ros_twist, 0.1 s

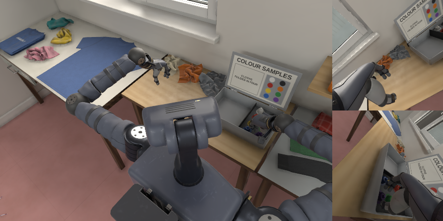R 547 -27 81, 25 -7 -97, 28 96 0, 32, tips 15 24 124, 24 70 126, 6 71 126, -10 40 65, -22 39 58. L 442 460 252, 0 -1 -100, -100 0 0, 49, tips 15 -15 125, 24 -79 126, 6 -79 126, -10 -40 66, -22 -39 60. Base. Camera -165 -187 1006, 45 49 -75, 64 -76 -11

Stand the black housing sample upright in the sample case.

right_twist: {linear: {x: -0.010, y: 0.001, z: 0.020}, angular: {x: 0.00, y: 0.00, z: 0.00}}
right_gripper: {position: 0.032}
right_thumb: {thumb_x: 0.000, thumb_y: 0.000, thumb_z: 0.000}
right_index: {index_x: 0.000, index_y: 0.000, index_z: 0.000}
right_middle: {middle_x: 0.000, middle_y: 0.000, middle_z: 0.000}
right_ring: {ring_x: 0.000, ring_y: 0.000, ring_z: 0.000}
right_little: {little_x: 0.000, little_y: 0.000, little_z: 0.000}
left_twist: {linear: {x: 0.000, y: 0.000, z: 0.000}, angular: {x: 0.00, y: 0.00, z: 0.00}}
left_gripper: {position: 0.049}
left_thumb: {thumb_x: 0.000, thumb_y: 0.000, thumb_z: 0.000}
left_index: {index_x: 0.000, index_y: 0.000, index_z: 0.000}
left_middle: {middle_x: 0.000, middle_y: 0.000, middle_z: 0.000}
left_ring: {ring_x: 0.000, ring_y: 0.000, ring_z: 0.000}
left_little: {little_x: 0.000, little_y: 0.000, little_z: 0.000}
cmd_vel: {linear: {x: 0.000, y: 0.000}, angular: {z: 0.00}}
